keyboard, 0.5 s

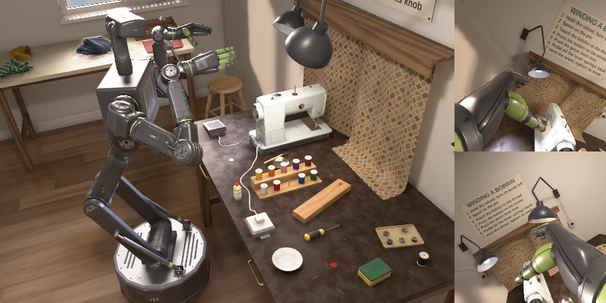R -68 603 1523, 46 19 86, 85 -36 -38, 96, tips 15 -12 123, 21 106 124, 4 106 125, -13 107 122, -28 104 102. L -167 701 2020, 81 31 -49, -57 31 -76, 96, tips 15 12 123, 21 -106 124, 4 -106 125, -13 -107 122, -28 -104 102. Base. Camera 1214, -4 57 82, 100 6 0

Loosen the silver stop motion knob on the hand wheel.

R> a1 s1 L> a1 s1 B 20 -33 8.5
